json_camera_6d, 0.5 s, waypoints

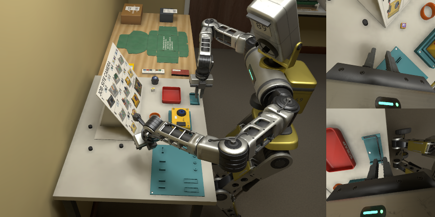R 186 -68 1434, -4 74 67, 100 0 6, 14. L -79 153 1139, -23 43 87, 87 -31 38, 28. Base. Camera 942, 4 -74 -67
{"right": {"position": [0.186, -0.068, 1.434], "rotation": [-0.044, -0.668, 0.743, 0.998, 0.000, 0.059], "gripper": 0.014}, "left": {"position": [-0.079, 0.153, 1.139], "rotation": [-0.429, -0.851, 0.303, 0.873, -0.305, 0.379], "gripper": 0.028}, "base": [0.000, 0.000, 0.000]}

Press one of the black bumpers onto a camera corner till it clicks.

{"right": {"position": [0.161, -0.162, 1.405], "rotation": [-0.606, -0.550, 0.575, 0.795, -0.383, 0.471], "gripper": 0.014}, "left": {"position": [-0.180, 0.145, 1.189], "rotation": [-0.419, -0.856, 0.302, 0.877, -0.295, 0.380], "gripper": 0.028}, "base": [0.000, 0.000, 0.000]}
